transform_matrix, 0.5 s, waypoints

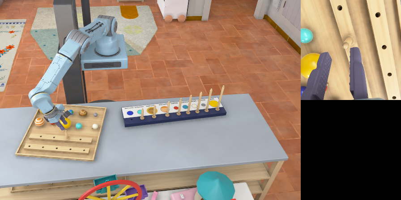R -189 -615 116, 40 -12 -91, -28 -96 0, 28. Camera 26 -1695 1199, 15 75 -65, 99 -15 5
matrix: 0.872 -0.284 0.399 -0.189 -0.259 -0.959 -0.116 -0.615 0.416 -0.002 -0.909 0.116; gripper: 0.028

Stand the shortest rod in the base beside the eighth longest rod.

matrix: 0.872 -0.285 0.397 -0.177 -0.259 -0.959 -0.120 -0.613 0.415 0.002 -0.910 0.050
